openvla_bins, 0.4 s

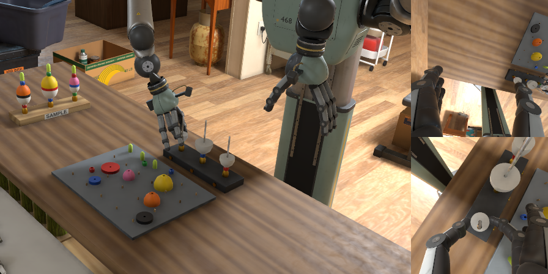R -74 -12 1646, 41 85 31, -21 42 -88, 31, tips 0 -24 145, 23 87 141, 0 24 147, -23 88 140. L 208 -49 1200, -8 88 47, -82 -32 47, 126, tips 0 76 145, 23 -74 147, 0 -74 147, -23 -74 147. Base. Camera 844, 8 -88 -46

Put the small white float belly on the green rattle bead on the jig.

128 128 128 128 128 128 68 128 126 128 128 128 128 128 131 128 128 128 128 128 128 128 128 128 128 255 128 128 128 128 128 128 128 128 128 128 128 128 128 128 128
